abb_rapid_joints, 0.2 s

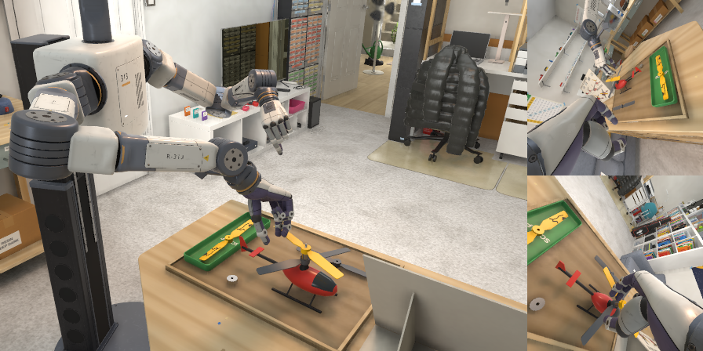R joints 101 67 -113 109 79 -39 -18, 564 -293 973, 27 -25 -93, 53 85 -7, 35, tips 15 22 124, 24 71 126, 6 72 125, -10 41 66, -22 39 59. L joints 43 41 -38 117 71 -66 -36, 523 91 1020, 40 -13 -91, -11 98 -19, 16, tips 15 -25 124, 15 -69 125, 7 -43 73, -10 -41 65, -21 -39 59. Torso joints 722. Base. Camera 669 -1157 1521, -14 90 -42, 99 16 3
T_ROB_R: MoveAbsJ [100.7,66.7,-112.8,108.7,78.9,-39.2,-18.4], vmax, fine, tool0;
T_ROB_R: g_MoveTo 34.7;
T_ROB_R: Set_thumb [14.9,21.8,124.5];
T_ROB_R: Set_index [24.0,71.4,125.6];
T_ROB_R: Set_middle [6.3,71.7,125.3];
T_ROB_R: Set_ring [-9.8,40.6,65.6];
T_ROB_R: Set_little [-21.6,39.0,59.4];
T_ROB_L: MoveAbsJ [43.2,41.4,-37.9,117.0,71.0,-65.7,-35.7], vmax, fine, tool0;
T_ROB_L: g_MoveTo 15.9;
T_ROB_L: Set_thumb [15.4,-25.2,124.0];
T_ROB_L: Set_index [14.9,-69.0,125.0];
T_ROB_L: Set_middle [6.7,-43.2,73.5];
T_ROB_L: Set_ring [-10.0,-40.7,65.4];
T_ROB_L: Set_little [-21.2,-39.2,59.3];
Set_torso [721.6];
Set_base [0.0,0.0,0.0];

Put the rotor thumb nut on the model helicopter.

T_ROB_R: MoveAbsJ [99.3,70.1,-114.1,113.1,82.7,-40.8,-31.6], vmax, fine, tool0;
T_ROB_R: g_MoveTo 35.0;
T_ROB_R: Set_thumb [14.7,22.0,124.5];
T_ROB_R: Set_index [24.0,71.4,125.5];
T_ROB_R: Set_middle [6.3,71.4,125.2];
T_ROB_R: Set_little [-21.3,39.0,59.5];
T_ROB_L: MoveAbsJ [43.3,41.3,-38.0,117.0,71.0,-65.7,-35.6], vmax, fine, tool0;
T_ROB_L: g_MoveTo 16.2;
T_ROB_L: Set_thumb [15.4,-24.5,124.4];
T_ROB_L: Set_index [14.8,-68.7,124.9];
T_ROB_L: Set_middle [6.6,-43.3,73.7];
T_ROB_L: Set_ring [-10.1,-40.7,64.8];
T_ROB_L: Set_little [-20.8,-39.1,59.2];
Set_base [-0.1,-0.1,0.0];
